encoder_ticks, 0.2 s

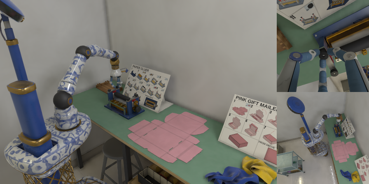R joints -11 45 -13 71 10 65 159, 627 38 153, 0 0 -100, -94 -33 0, 22, tips 0 -17 146, 18 10 147, -17 10 147. Torso joints 516. Base. Camera -745 -1068 915, 75 50 -43, 53 -85 -6
1922,2560,1904,2858,2159,2789,3855,22,0,-17,146,18,10,147,-17,10,147,516,0,0,2048

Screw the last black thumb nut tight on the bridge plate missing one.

1954,2554,1959,2861,2115,2783,3614,26,0,-20,146,21,11,146,-18,12,146,516,0,0,2048
